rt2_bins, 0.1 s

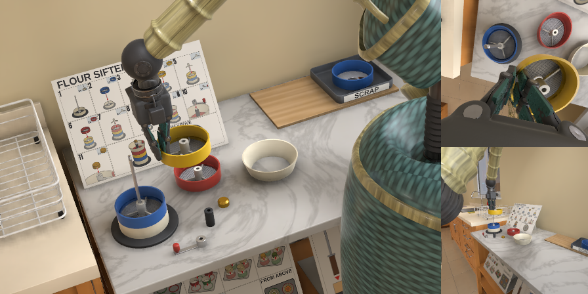R 709 -58 243, 0 -1 -100, -55 -83 0, 8. Camera -258 927 1208, 51 -63 -58, -82 -56 -11

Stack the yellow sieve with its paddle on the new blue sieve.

0 140 137 136 128 128 128 254
